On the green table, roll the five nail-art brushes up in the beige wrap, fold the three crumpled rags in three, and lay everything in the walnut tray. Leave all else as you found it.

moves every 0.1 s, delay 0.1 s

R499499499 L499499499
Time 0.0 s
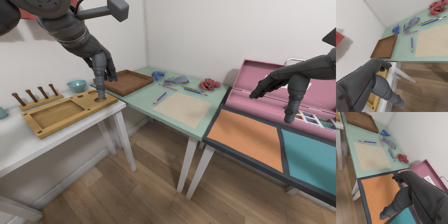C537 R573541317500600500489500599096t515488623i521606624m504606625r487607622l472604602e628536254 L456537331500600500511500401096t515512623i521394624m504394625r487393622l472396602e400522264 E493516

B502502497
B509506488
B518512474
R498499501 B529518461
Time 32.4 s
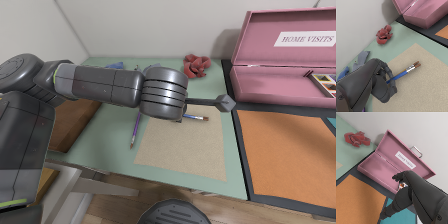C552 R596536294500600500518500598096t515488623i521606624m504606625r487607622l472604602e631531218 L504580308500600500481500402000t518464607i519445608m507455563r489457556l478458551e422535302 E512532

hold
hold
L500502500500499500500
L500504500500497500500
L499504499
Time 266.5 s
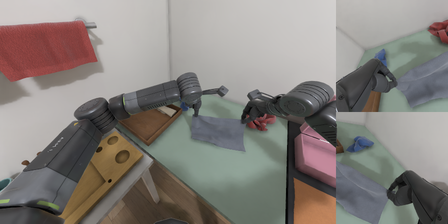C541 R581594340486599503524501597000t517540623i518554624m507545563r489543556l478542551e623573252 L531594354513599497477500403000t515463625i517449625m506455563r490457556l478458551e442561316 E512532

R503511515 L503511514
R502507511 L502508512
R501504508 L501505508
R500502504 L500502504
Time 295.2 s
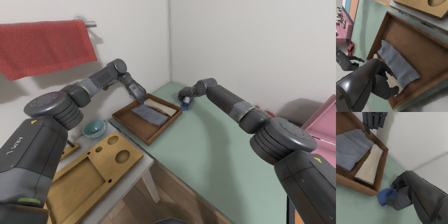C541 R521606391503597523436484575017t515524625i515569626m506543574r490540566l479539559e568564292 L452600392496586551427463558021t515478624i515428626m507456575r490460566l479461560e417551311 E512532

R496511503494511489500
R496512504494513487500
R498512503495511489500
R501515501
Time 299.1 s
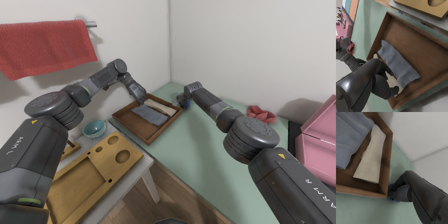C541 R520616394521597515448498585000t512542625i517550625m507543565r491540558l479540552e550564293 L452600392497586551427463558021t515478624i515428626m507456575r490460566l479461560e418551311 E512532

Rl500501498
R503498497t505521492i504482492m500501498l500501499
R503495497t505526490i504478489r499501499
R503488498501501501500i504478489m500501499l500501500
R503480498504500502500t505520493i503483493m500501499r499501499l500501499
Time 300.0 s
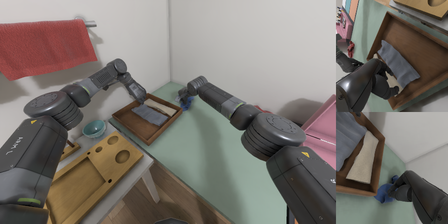C542 R523605394517596522449490585000t511542625i517548624m506545563r490542556l478542551e562561293 L452600392496586551427463558021t515478624i515428626m507456575r490460566l479461560e418551311 E512532

R512469495505500503500m500499506r500499505l501498504
R507483496503500502500t505501499m500498508r500498507l501498506
Rt504509497i501493498m500499504r500499504l501499503
Rt503506498i501496498r500500501
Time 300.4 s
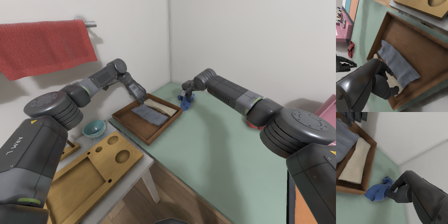C541 R526595393514595528449483584000t512541625i517552626m506543569r490541561l479540555e572556292 L452600392497586551427463558021t515478624i515428626m507456575r490460566l479461560e417551311 E512532

R500499499i501496499
Rm500500501r500500501l500500501
R500499498r500500501
R497504499499500499500t503498499i500502500
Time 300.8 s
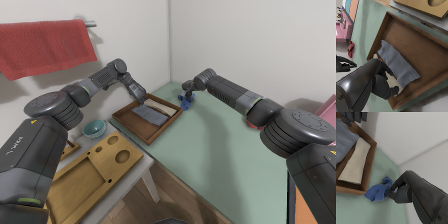C541 R526596393514595528449483584000t512541625i517551626m506543570r490541562l479540556e572556292 L452600392497586551427463558021t515478624i515428626m507456575r490460566l479461560e418551311 E512532

R494511500498501498500t502485500i498516501m500500503r500500502l500500502
R492515501497501497500t502477500i498525501m500500504r500499503l501499502
R492515501497501497500t501479500i498526500r500499503l501499502
R493515500497501497500i499514499l500500502
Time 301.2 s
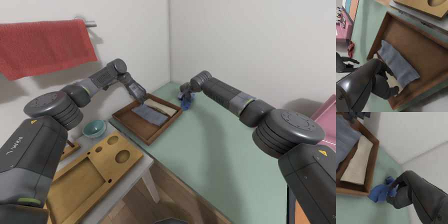C542 R523601394517596524449488585021t514522625i515573627m506543574r490540565l479539559e566558293 L452600392497586551427463558021t515478624i515428626m507456575r490460566l479461560e418551311 E512532

R495515499497501497500
R496515499497501497500
R497514499497501497500i500499499
R498513499497501497500
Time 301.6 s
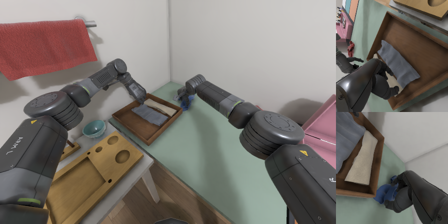C541 R521606394521596520450493586029t515517624i515577626m506543574r490540566l478539560e560559293 L452600392497586551427463558021t515478624i515428626m507456575r490460566l479461560e418551311 E512532

R498511499498501498500t500501500
R498510498498501498500
R499509498
R501510499
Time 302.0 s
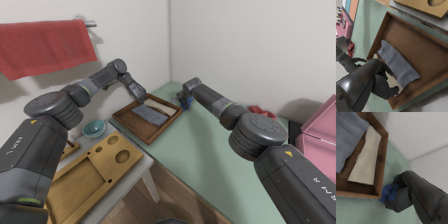C542 R520611394524596516451497587027t515517624i515576625m506543574r490540566l478539560e553561294 L452600392497586551427463558021t515478624i515428626m507456575r490460566l479461560e418551311 E512532

R502511499
R502509499
R502506499
R501503499
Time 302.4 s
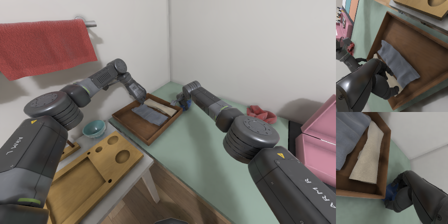C542 R521616395524596516451498587027t515518624i515576625m506543574r490540566l478539560e549563293 L452600392497586551427463558021t515478624i515428626m507456575r490460566l479461560e418551311 E512532

R502502498
hold
Rt501500500
R502502498
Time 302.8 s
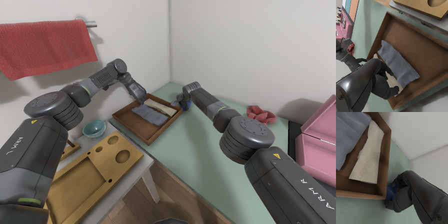C541 R521616395524596516451498587027t514517624i515576625m506543574r490540566l478539560e547563293 L452600392497586551427463558021t515478624i515428626m507456575r490460566l479461560e418551311 E512532

hold
hold
hold
R502501498500500499500t501505500i500496500
R502501498499500498500e472496496
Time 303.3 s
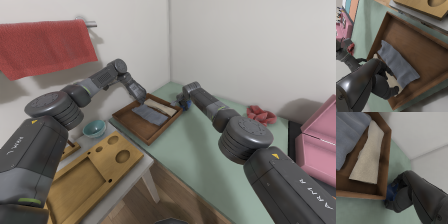C541 R521616395524596516451498587027t514517624i515576625m506543574r490540566l478539560e545563293 L452600392497586551428463558021t515478624i515428626m507456575r490460566l479461560e418551311 E512532

Ri500496500e472496496
R501501497t500504500i500496500
Rt500504500i500496500
Rt501504500
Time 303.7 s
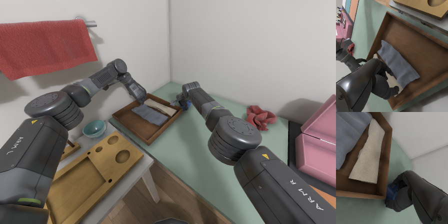C541 R521616395526595515451500587023t514520624i515573625m506543574r490540566l478539560e538562292 L452600392497586551427463558021t515478624i515428626m507456575r490460566l479461560e418551311 E512532

Rt501504500i500495500
Rt501505500i500495500
Ri500495500
Rt501505500i501494500
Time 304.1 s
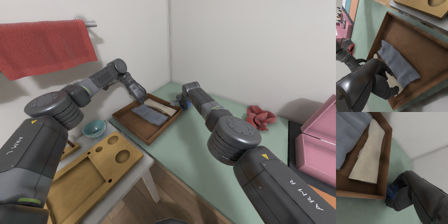C541 R521616396526595515451500587018t514523624i514570625m507543574r490540566l478539560e538561292 L452600392497586551428463558021t515478624i515428626m507456575r490460566l479461560e418551311 E512532

Rt501505500i501494500
Rt501505500i501493500
Rt501505500i501493500
Rt500505500i501492499
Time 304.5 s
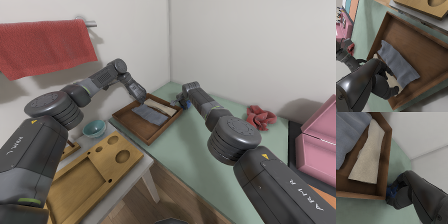C541 R521616396526595516451499587012t515528624i515566626m507543574r490540566l478539560e538561292 L452600392497586551427463558021t515478624i515428626m507456575r490460566l479461560e418551311 E512532

Rt500504500i501491499
Rt500504500i501491499
Rt500505500i501493500
Rt500505500i501492499
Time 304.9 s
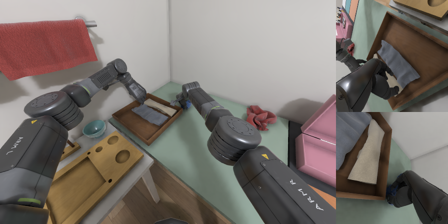C541 R521616396526595516451499587003t515534625i515560626m507543574r490540566l478539560e538561292 L452600392497586551427463558021t515478624i515428626m507456575r490460566l479461560e418551311 E512532

Rt500505500i501491499
Rt500505500i502491498
Rt500505500i501492498
Rt500507500i501492498
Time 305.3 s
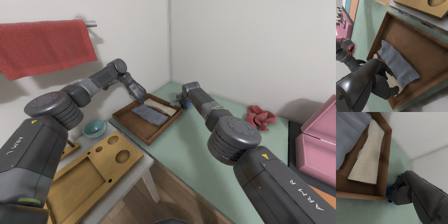C541 R521616396526595516451499587000t515539625i516555626m506543574r490540566l478539560e538561292 L452600392497586551427463558021t515478624i515428626m507456575r490460566l479461560e418551311 E512532

Ri501497499
Rt500507498i501491498l501500499
Rt501512495i502486495m500500497r500501498l501500497
Rt502514494i503483494r500500497
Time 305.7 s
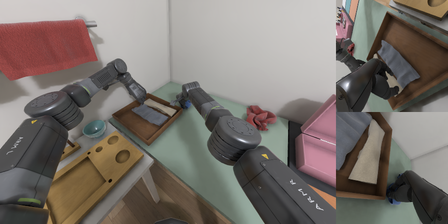C541 R521616396526595515451499587000t515540626i516555627m506543574r490540566l479539560e538561292 L452600392497586551427463558021t515478624i515428626m507456575r490460566l479461560e418551311 E512532

Rm500500497r500500497
Rt501514495m500500497r500500497l501500497
Rm500500497r500500497
Rm500500497r500500497
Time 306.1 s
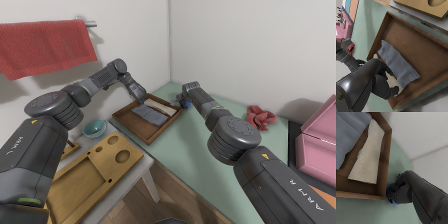C541 R521616396526595516451499587000t515540625i517554626m507543569r490540561l479539555e538561292 L452600392497586551428463558021t515478624i515428626m507456575r490460566l479461560e418551311 E512532

Rm500500497r500500497l500500498
Rm500500497l500500498
Rm500500497r500501497l500500498
R502499497t501520492i503478491l500501499e511503501 L502497498499499500500t500496500i500505500
R502495496501500501500t502525490i504474489m500501498l500501499e530503504 L503495496498496499500e503496501
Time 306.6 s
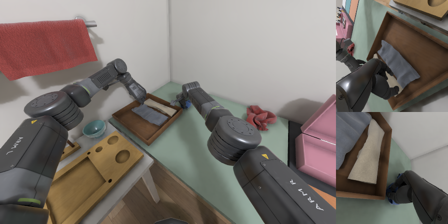C541 R521616396526595516451499587000t515540625i517554626m507543565r491540558l479539553e539562292 L452600392497586551427463558021t515478624i515428626m507456575r490460566l479461560e418551311 E512532

R504490495502500503500r499501499e545502505 L506492495497493498500t500496500e502495500
R505484494504499504500t501522491i503477490m500501498l500501499 L506490494496492497500t500499500i500504499e502495500
R506478494505498505500t501516494i502484494r499501499 L507491492495491497500t500492498i501510497m500500498r500500499l500500499
R507472495506498506500t501514495i502487495r500501499l500501499 L507490492495490497500t499500500i500502500m499500500r500499500l500500499
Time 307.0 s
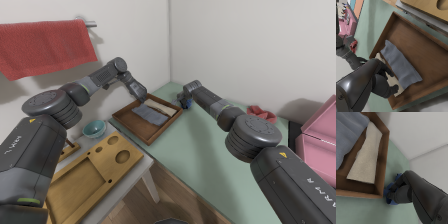C541 R522613395523596518451496587000t515539625i517553626m507544563r490541557l479541552e553562293 L453598391495588547422467554014t515474624i515433626m507456575r490460566l479461560e418549311 E512532

R510466494506498507500r500502499 L508490492495489496500t501494499i501506499m500500499r500500499
R512464494506498507500 L509490492495489496500t500502501i499495501m500500501r500500501l500500501
R513462494505498506500 L510490491494488496500
R512463495504498504500 L511489491493487496500
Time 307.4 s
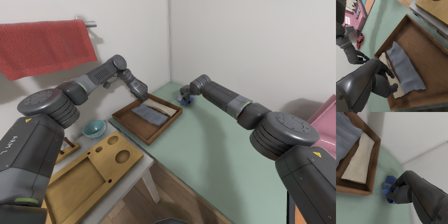C541 R525602394515595526449485585000t515540625i517554626m507545562r490543556l478542551e569559292 L456595388493591540414474544007t515470623i516439624m506456574r490460565l479461559e416548310 E512532

R511464495502497502500e514485497 L511489491493486496500
R510466495501497502500e511484497 L511489491493486495500
R511466494501497501500 L512489490493486495500
R511467492501497501500 L513489490493485495500
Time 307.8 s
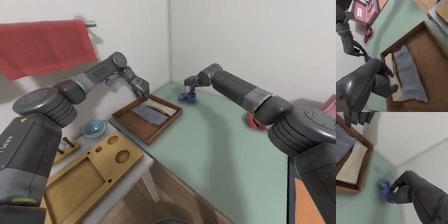C542 R529588393510595530447479582000t515540625i517554626m507545562r490543556l478542551e576553291 L460591385492595529406483529012t515472624i515434625m506456575r490460566l478461560e415547310 E512532

R512466491501497501500 L515489489492484495500
R513466490501497501500 L514490489492484495500e496495498
R512467489501497501500 L515490489492484495500
R512468488502497501500 L515491489492484495500
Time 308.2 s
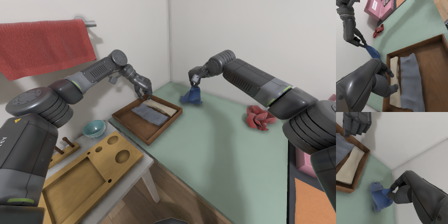C542 R533575390508594532444477580000t515540625i517554626m507545562r490543556l478542551e582548289 L465587381494598518401492510012t515472624i515434625m506456575r490460566l478461560e413546309 E512532

R512468486502497502500 L516491488492484494500
R514469485 L516492488492483494500
R514469484501498501500e515487490 L516492488491483494500
R513470483501497501500 L517493488491483495500
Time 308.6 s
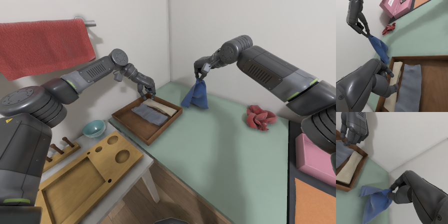C542 R537563385505594535442475577000t515540625i517554626m507545562r490543556l478542551e588544286 L471584376499600506401499489012t515472624i515434625m506456575r490460566l478461560e409545307 E512532

R514471482501497501500 L517493488492484495500
R514473481501497501500 L517494488492484495500
R513473479501497501500 L517494489492484495500
R514474478501497501500 L517495489492484495500
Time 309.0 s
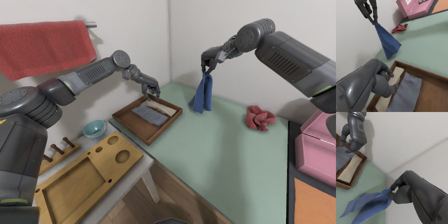C541 R543551378502593536439472574000t515540625i517554626m507545562r490543556l478542551e596540281 L478582372506600493407504464012t515472624i515434625m506456575r490460566l478461560e407544306 E512532

R514476476501497502500 L517495488492484495500e496495497
R515478475501497501500 L516496488493485495500e496494497
R514480473501497501500 L516497489493486495500e498494498
R514482471502498501500 L516497490493486495500
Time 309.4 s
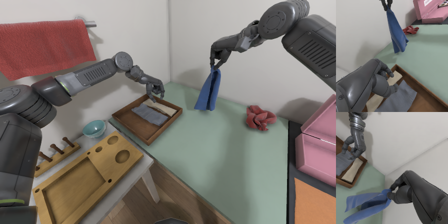C541 R548542369499593538436470571000t515540625i517554626m507545562r490543556l478542551e604538275 L485581367515598485417505445012t515472624i515434625m506456575r490460566l478461560e405542305 E512532

R514487469501498502500 L516498490493487495500
R514491468501497501500e523500478 L516498490494487496500
R512494470501497501500e521502479 L514498490494488496500
R510496474500497500500 L513499490494489496500
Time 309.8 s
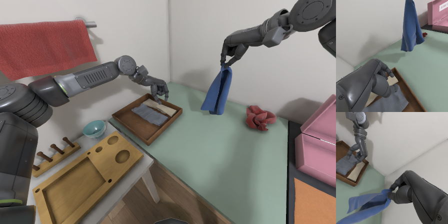C541 R553537359497592540435468569000t515540625i517554626m507545562r490543556l478542551e610538269 L491581364523595481427504432012t515472624i515434625m506456575r490460566l478461560e404540304 E512532

R507498481499497500500 L512499491495490497500
R504499487500497500500 L512499492496490497500
R503500490500498500500 L511499493496491497500
R502500493 L510500493496492497500
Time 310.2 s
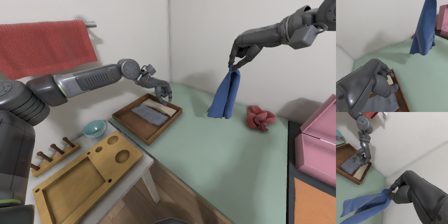C541 R556537351495591540432467566000t515540625i517554626m507545562r490543556l478542551e616539263 L497580360532592478439502421012t515472624i515434625m506456575r490460566l478461560e404538304 E512532

R501499496 L507500495497494498500
L504499496
hold
hold
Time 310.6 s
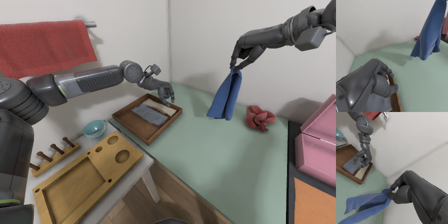C541 R556537350495592540432468566000t515540625i517554626m507545562r490543556l478542551e617539263 L499580359535591477445500417012t515472624i515434625m506456575r490460566l478461560e404537304 E512532

hold
hold
hold
R499498499 L499499500
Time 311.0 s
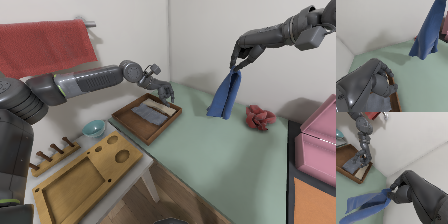C541 R556537350495592540432468566000t515540625i517554626m507545562r490543556l478542551e617539263 L499580359535591477444500417012t515472624i515434625m506456575r490460566l478461560e404537304 E512532

hold
hold
hold
hold
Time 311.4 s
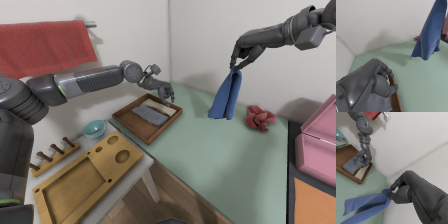C541 R556537350495592540432468566000t515540625i517554626m507545562r490543556l478542551e616539263 L499580359535591477444500417012t515472624i515434625m506456575r490460566l478461560e405537304 E512532

hold
hold
hold
hold
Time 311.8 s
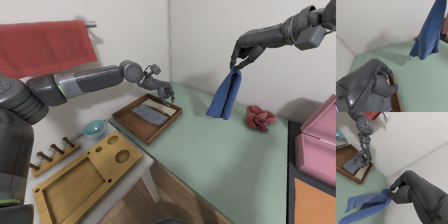C541 R556537350495592540432468566000t515540625i517554626m507545562r490543556l478542551e616539263 L499580359535591477444500417012t515472624i515434625m506456575r490460566l478461560e404537304 E512532

hold
hold
hold
hold
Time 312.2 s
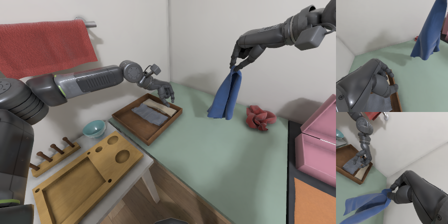C541 R556537350495592540432468566000t515540625i517554626m507545562r490543556l478542551e616539263 L499580359535591477444500417012t515472624i515434625m506456575r490460566l478461560e404537304 E512532

hold
hold
hold
hold
